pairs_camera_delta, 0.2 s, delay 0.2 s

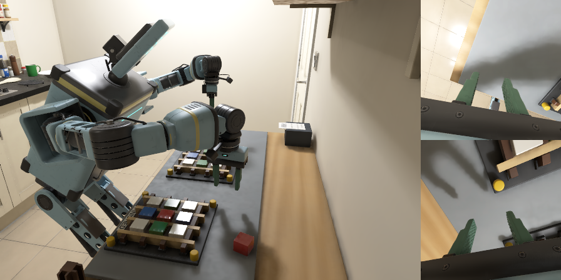R 50 132 889, 0 92 40, -94 -14 32, 55. L 7 -149 1396, 0 92 39, 0 39 -92, 43. Base. Camera 1406, 0 -92 -39

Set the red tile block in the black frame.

R: position x=+17 y=+46 z=-104 rotation rx=-0.4 ry=+4.4 rz=+1.9 | L: position x=+0 y=+1 z=+0 rotation rx=+0.0 ry=+0.0 rz=+0.1 | base forward=+0 left=+0 turn_left=+0.0
